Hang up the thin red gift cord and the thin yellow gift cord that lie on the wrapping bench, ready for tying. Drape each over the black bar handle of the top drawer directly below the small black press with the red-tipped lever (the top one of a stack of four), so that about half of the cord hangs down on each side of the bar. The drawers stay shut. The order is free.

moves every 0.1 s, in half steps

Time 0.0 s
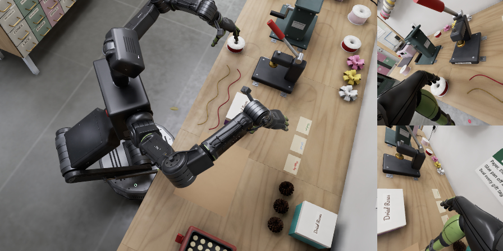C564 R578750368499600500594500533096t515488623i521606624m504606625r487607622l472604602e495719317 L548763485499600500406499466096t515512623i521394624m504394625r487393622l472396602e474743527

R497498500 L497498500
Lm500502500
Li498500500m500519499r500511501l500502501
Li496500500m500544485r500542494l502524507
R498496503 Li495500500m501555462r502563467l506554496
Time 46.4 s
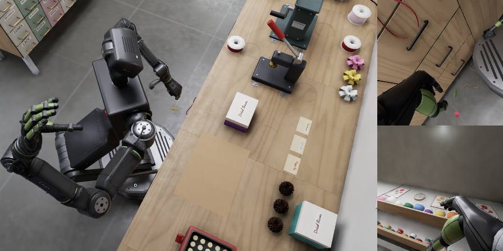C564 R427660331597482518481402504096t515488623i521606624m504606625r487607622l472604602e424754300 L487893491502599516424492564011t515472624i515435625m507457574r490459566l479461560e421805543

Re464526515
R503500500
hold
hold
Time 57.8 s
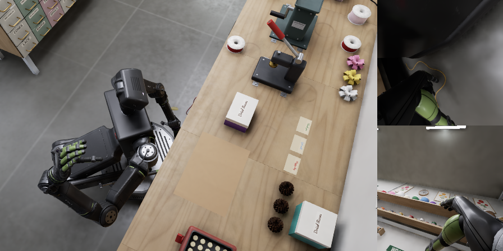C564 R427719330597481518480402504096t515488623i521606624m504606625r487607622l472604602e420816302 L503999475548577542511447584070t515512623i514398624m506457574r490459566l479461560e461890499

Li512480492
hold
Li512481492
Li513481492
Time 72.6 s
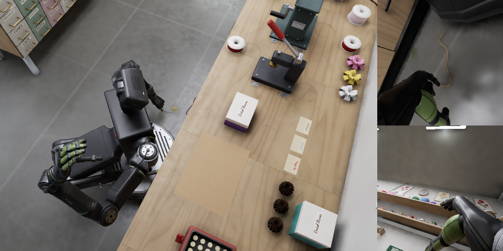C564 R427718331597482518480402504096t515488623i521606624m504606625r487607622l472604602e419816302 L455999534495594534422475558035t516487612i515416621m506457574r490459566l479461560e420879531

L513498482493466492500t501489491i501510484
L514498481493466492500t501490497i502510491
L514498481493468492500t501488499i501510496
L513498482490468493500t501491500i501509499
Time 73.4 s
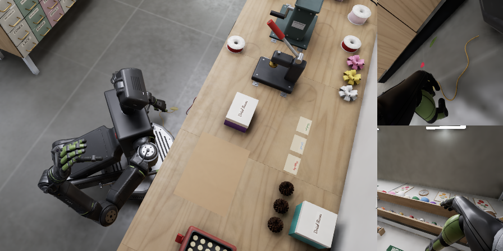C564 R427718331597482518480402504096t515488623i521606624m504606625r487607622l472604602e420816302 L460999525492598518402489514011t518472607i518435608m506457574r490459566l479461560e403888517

L508510486493466492500t500499500
L505512484493466492500t500497498i500504498m500500499l500500499
L505514484493466492500t500498500i499500500m500499500l501500500
L505514484493468492500t500497499i500504499m500500499r500500499l500500499
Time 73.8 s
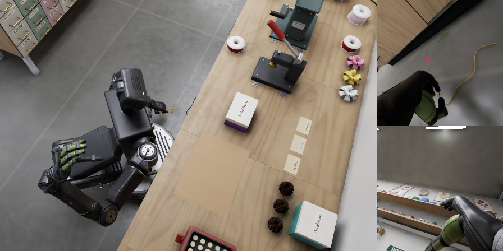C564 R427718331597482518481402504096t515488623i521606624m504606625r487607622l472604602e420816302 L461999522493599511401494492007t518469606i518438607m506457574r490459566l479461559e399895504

L505514484493468492500t500500501i500498501m500500501r500501500l500500501
L506514482493466492500
L504514481492466494500r500500501
L504514481492466494500
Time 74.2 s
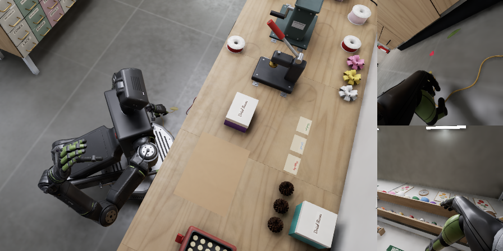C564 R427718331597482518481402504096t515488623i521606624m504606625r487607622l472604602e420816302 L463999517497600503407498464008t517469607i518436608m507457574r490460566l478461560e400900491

L505514484495468494500
L503512485496474495500
L503506492497486498500
hold
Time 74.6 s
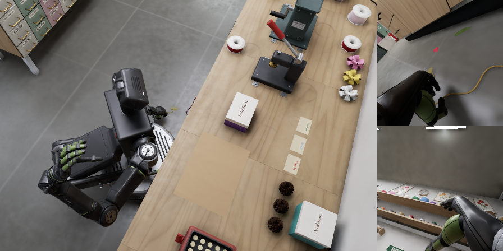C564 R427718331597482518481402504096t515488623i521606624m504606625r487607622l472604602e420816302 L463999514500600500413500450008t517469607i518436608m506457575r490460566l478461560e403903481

hold
L501500498500500500500
hold
hold
hold
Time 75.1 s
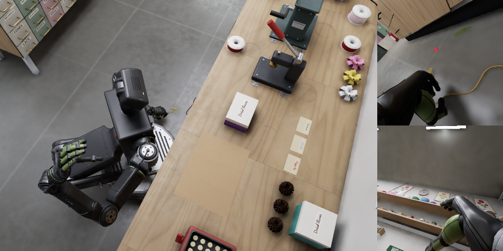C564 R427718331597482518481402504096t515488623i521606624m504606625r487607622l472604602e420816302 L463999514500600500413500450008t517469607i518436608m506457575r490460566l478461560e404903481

L502514501
L504526501
L504530501
L503528502
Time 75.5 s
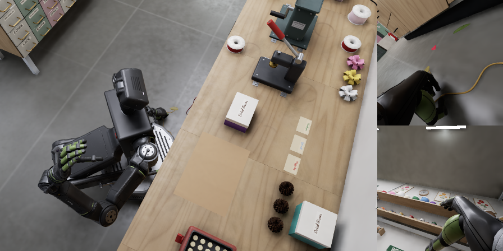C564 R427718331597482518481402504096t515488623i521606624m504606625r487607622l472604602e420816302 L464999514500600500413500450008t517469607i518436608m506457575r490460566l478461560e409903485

L502522501
L500516503
hold
hold
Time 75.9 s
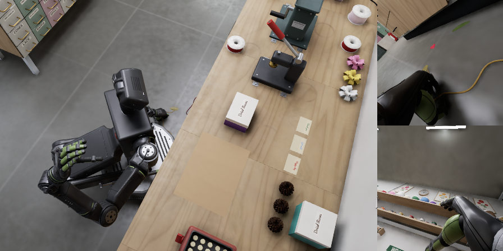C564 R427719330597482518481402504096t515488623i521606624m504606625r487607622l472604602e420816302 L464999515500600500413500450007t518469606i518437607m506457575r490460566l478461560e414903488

hold
L497504500t500495500i500504501
hold
hold
Li500504501
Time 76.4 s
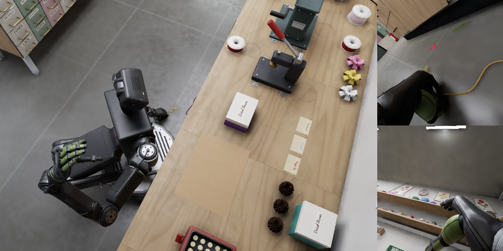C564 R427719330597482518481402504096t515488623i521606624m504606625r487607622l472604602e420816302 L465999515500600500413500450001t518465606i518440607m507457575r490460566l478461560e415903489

Li500504501
Lt500504501i500504501
Lt500504500i501505500
hold
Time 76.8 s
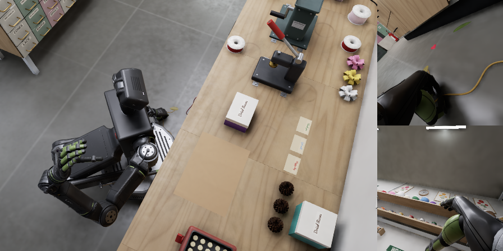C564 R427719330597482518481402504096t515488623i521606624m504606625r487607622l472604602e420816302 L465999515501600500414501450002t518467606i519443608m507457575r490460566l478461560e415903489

Li501505500
Li500504500
Li499500500
Lt500497499i500501499m500500499r500500499l501500499
Lt500495499i500502499m500500497r500500497l501500497
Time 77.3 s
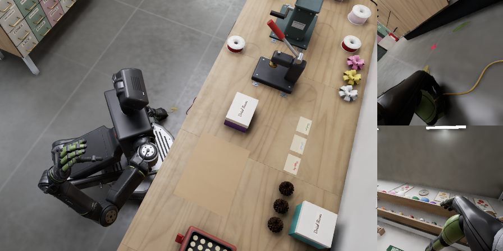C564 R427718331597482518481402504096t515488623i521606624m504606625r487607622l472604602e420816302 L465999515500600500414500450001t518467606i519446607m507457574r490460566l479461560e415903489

hold
Lm500500497r500500497
Lt500498499i500502500m500500497r500500497l500500497
Li500502500m500500497
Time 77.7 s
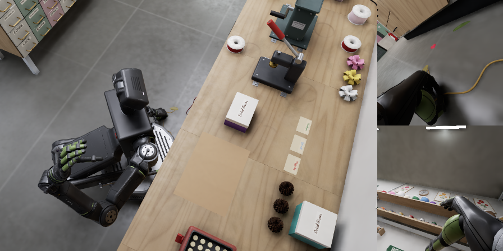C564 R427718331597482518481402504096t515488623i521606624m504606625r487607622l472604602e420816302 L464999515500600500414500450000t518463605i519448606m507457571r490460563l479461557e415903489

Lm500500497r500500497
Lt500498500i500502500m500500497r500500497l500499498
L496500495m500500497
L496492495i500502500m500500497r499499498l500499498
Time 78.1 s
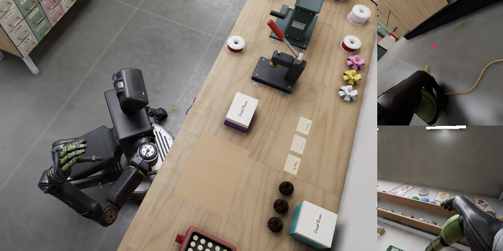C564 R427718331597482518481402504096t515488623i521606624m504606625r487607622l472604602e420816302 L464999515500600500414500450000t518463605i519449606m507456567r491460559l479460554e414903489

L498486496i500503499m500499498
L502482501t500497499r500499499l500499499
L500482500r500498499
L500482500
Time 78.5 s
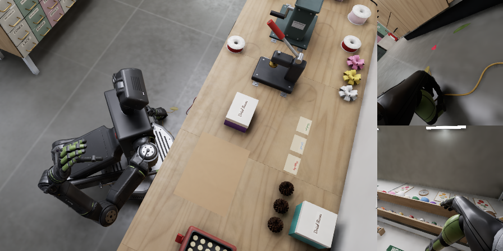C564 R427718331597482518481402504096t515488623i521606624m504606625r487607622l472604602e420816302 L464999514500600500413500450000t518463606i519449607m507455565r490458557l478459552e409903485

L500482500i500503499
L499484502
L499488502t500496498
L500494500i501504498
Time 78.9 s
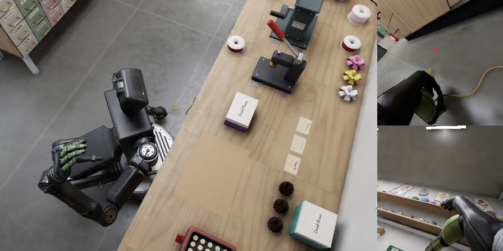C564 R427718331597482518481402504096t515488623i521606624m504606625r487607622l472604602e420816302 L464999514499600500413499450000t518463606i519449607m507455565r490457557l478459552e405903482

hold
hold
L502486501
L502474501
